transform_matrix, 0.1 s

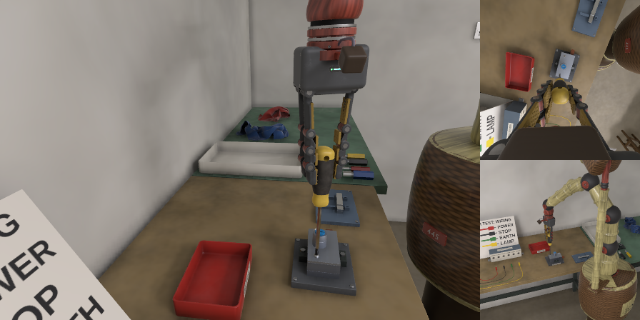R 522 54 225, 0 0 -100, -99 17 0, 31. Camera 753 448 412, -22 -91 -36, -97 25 -4
matrix: -0.167 -0.986 -0.003 0.522 -0.986 0.167 -0.004 0.054 0.004 0.003 -1.000 0.225; gripper: 0.031

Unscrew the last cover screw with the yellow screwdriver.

matrix: -0.169 -0.986 -0.001 0.522 -0.986 0.169 -0.002 0.054 0.002 0.001 -1.000 0.221; gripper: 0.000
